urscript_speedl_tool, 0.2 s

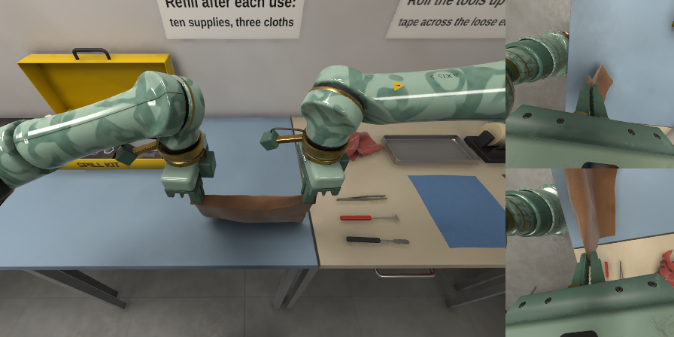R 111 373 257, 0 100 0, -6 0 100, 6. L -111 374 257, -1 100 1, 6 -1 100, 4. Base. Head 0 49. Camera 563, 0 75 66, 100 0 0

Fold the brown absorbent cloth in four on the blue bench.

speedl(in_tool([0.002, -0.021, -0.131, -0.02, 0.02, 0.10]), a=5) # right
rq_move(238) # right
speedl(in_tool([0.020, -0.019, -0.132, 0.02, 0.01, -0.14]), a=5) # left
rq_move(255) # left
set_base([0.000, 0.000, 0.00])
set_head([0.00, 0.00])
